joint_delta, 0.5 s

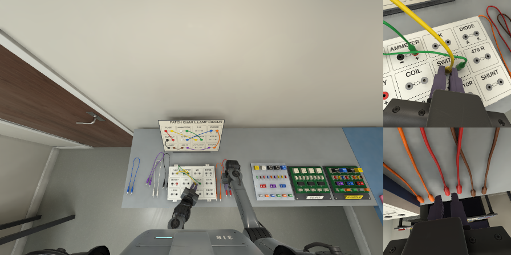R joints -15 0 -2 75 7 -99 -5, 147 -247 45, -63 0 -78, 0 -100 0, 17. L joints -43 -4 -28 88 10 -9 -24, 162 -20 83, 57 -32 -76, -49 -87 0, 10. Torso joints 728. Base. Head 0 69. Camera 216 0 1015, 36 0 -93, 0 -100 0

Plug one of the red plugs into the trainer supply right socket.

R556498501360497484502500 L520498507454493526511490
